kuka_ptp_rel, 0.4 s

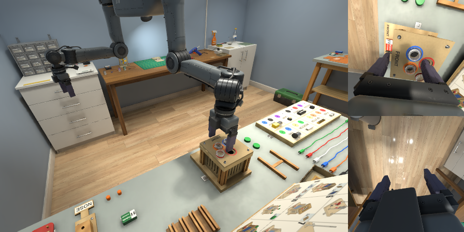R joints -5 -2 12 105 -5 -99 -8, 392 -314 173, 0 0 -100, 0 -100 0, 94. L joints 4 1 80 90 -66 -94 -35, 197 581 133, 0 0 -100, 35 94 0, 84. Torso joints 653. Base. Camera 663 776 565, -62 -57 -54, -65 76 -5

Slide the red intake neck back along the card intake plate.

L: PTP_REL {A1 2.48, A2 -0.70, A3 2.58, A4 1.64, A5 -0.84, A6 -2.84, A7 -1.80}
